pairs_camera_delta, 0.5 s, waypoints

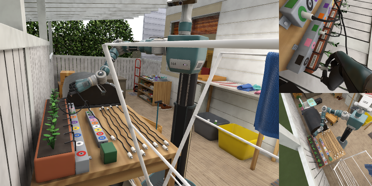R -441 1 1077, -91 34 24, -16 24 -96, 2, tips 18 34 106, 20 57 108, 7 45 62, -10 43 56, -22 42 50. Base. Camera 421, 6 -97 -25

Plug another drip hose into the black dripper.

position x=-8 y=+30 z=+6 rotation rx=-3.2 ry=-0.3 rz=+0.6 grip=-2 thumb thumb_x=+1 thumb_y=+7 thumb_z=-3 index index_x=+1 index_y=-8 index_z=-4 middle middle_x=+0 middle_y=-1 middle_z=+1 ring ring_x=+0 ring_y=+0 ring_z=+0 little little_x=+0 little_y=+0 little_z=+0 | base forward=+0 left=+0 turn_left=+0.0
